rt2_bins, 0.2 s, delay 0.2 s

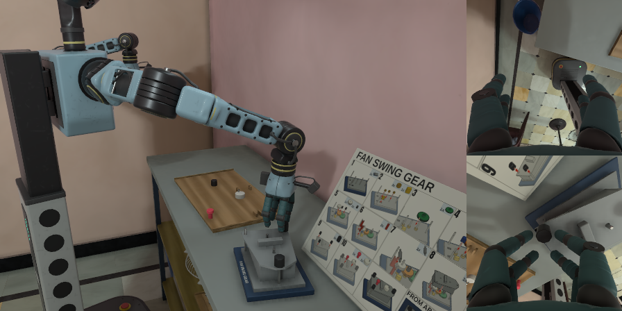R 340 -599 96, -5 7 -100, -85 -53 0, 31, tips 18 -24 131, 19 23 131, -19 18 130, -19 -17 129. L 342 334 298, 0 0 -100, 0 -100 0, 112, tips 19 66 131, 19 -66 131, -19 -66 131, -19 66 131. Base. Camera -239 -1246 555, 54 78 -31, 82 -57 -1

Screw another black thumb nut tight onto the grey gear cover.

0 127 122 128 128 128 213 187 128 128 128 128 128 128 128 128 128 128 128 128 128 128 128 128 128 128 0 128 128 128 128 128 128 128 128 128 128 128 128 128 128 128
